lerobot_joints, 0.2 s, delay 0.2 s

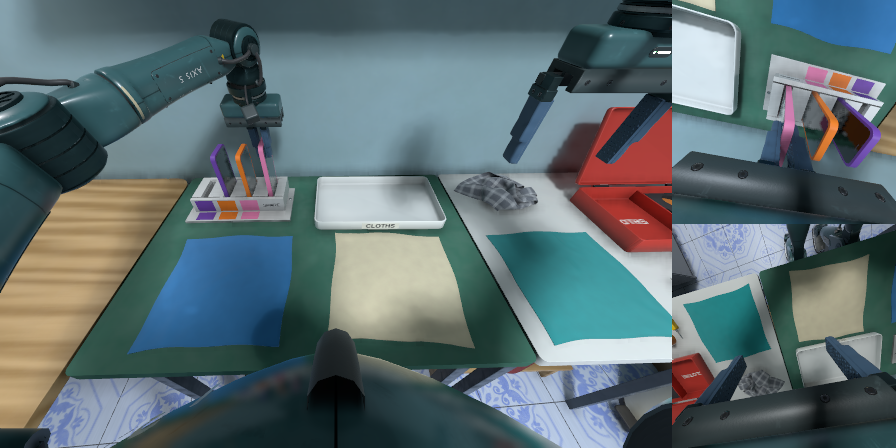R joints -18 134 35 105 -47 88 -145, 390 -281 289, 0 0 -100, 0 100 0, 110. L joints 96 19 -85 51 -94 92 -146, 636 167 156, 13 0 -99, -3 100 0, 10. Torso joints 310. Base. Head 0 45. Camera 111 0 440, 71 0 -71, 0 -100 0
{"right_j1.pos": -18.2, "right_j2.pos": 134.5, "right_j3.pos": 35.5, "right_j4.pos": 104.9, "right_j5.pos": -47.2, "right_j6.pos": 87.9, "right_j7.pos": -144.8, "right_grip.pos": 100, "left_j1.pos": 95.9, "left_j2.pos": 18.5, "left_j3.pos": -85.4, "left_j4.pos": 50.9, "left_j5.pos": -93.9, "left_j6.pos": 92.4, "left_j7.pos": -146.4, "left_grip.pos": 9, "t1.pos": 310.0, "forward.pos": 0.0, "left.pos": 0.0, "turn_left.pos": 0.0, "pan.pos": 0.0, "tilt.pos": 44.9}

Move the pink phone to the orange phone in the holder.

{"right_j1.pos": -18.2, "right_j2.pos": 134.4, "right_j3.pos": 35.5, "right_j4.pos": 104.9, "right_j5.pos": -47.2, "right_j6.pos": 87.9, "right_j7.pos": -144.8, "right_grip.pos": 100, "left_j1.pos": 93.9, "left_j2.pos": 19.3, "left_j3.pos": -86.0, "left_j4.pos": 52.4, "left_j5.pos": -94.6, "left_j6.pos": 90.3, "left_j7.pos": -145.6, "left_grip.pos": 0, "t1.pos": 310.1, "forward.pos": -0.2, "left.pos": 0.0, "turn_left.pos": 0.0, "pan.pos": 0.0, "tilt.pos": 44.9}
